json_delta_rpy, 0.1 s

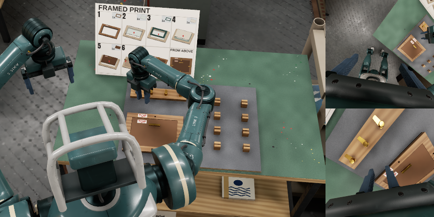R 536 -303 71, -16 -1 -99, -86 -49 14, 30. L 415 28 441, 0 0 -100, 0 -100 0, 110. Base. Camera -490 67 1484, 54 -24 -80, -38 -93 2

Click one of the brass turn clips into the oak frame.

{"right": {"position": {"x": 14.8, "y": -0.5, "z": -0.9}, "rotation": {"roll": 0.4, "pitch": -1.6, "yaw": 7.0}}}
